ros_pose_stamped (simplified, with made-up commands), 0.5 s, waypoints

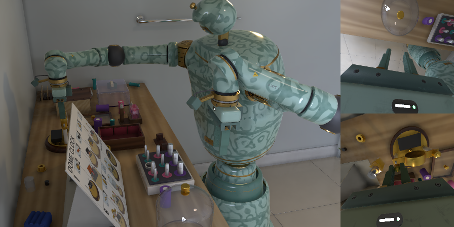R 648 -305 901, -1 0 -100, -27 -96 0, 17. L 428 381 1035, 1 0 -100, -35 -94 0, 34. Base. Camera 961 998 1493, -48 -77 -42, -85 52 1
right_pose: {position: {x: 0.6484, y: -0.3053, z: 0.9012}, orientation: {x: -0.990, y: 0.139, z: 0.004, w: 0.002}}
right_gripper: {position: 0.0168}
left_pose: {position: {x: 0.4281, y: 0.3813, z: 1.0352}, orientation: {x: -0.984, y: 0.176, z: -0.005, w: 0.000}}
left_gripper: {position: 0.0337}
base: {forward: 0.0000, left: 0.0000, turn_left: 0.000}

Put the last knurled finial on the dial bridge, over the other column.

right_pose: {position: {x: 0.6492, y: -0.3006, z: 0.8815}, orientation: {x: -0.991, y: 0.134, z: -0.001, w: -0.001}}
right_gripper: {position: 0.0000}
left_pose: {position: {x: 0.4276, y: 0.3818, z: 1.0356}, orientation: {x: -0.985, y: 0.171, z: -0.010, w: 0.000}}
base: {forward: 0.0001, left: 0.0001, turn_left: 0.000}
